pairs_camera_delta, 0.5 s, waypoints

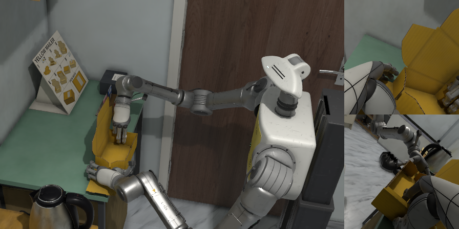R -212 104 2085, -13 86 49, -8 49 -87, 7, tips 16 38 134, 26 62 135, 6 60 134, -11 46 56. L -239 206 1932, 8 -15 99, 99 12 -6, 104, tips 7 27 125, 25 -129 124, 7 -129 125, -11 -130 121. Base. Camera 1347, 8 -81 -58

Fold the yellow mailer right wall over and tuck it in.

R: position x=+5 y=-1 z=+0 rotation rx=-0.5 ry=+1.5 rz=-1.9 grip=+5 thumb thumb_x=+0 thumb_y=-3 thumb_z=+0 index index_x=+0 index_y=+3 index_z=+0 middle middle_x=+0 middle_y=+3 middle_z=+0 ring ring_x=+0 ring_y=+0 ring_z=+2 | L: position x=-2 y=+0 z=+2 rotation rx=-0.1 ry=+0.1 rz=-0.1 grip=-1 thumb thumb_x=+0 thumb_y=+0 thumb_z=+0 index index_x=+1 index_y=+0 index_z=-1 middle middle_x=+0 middle_y=+0 middle_z=+0 ring ring_x=+0 ring_y=+0 ring_z=+0 | base forward=+0 left=+0 turn_left=+0.0
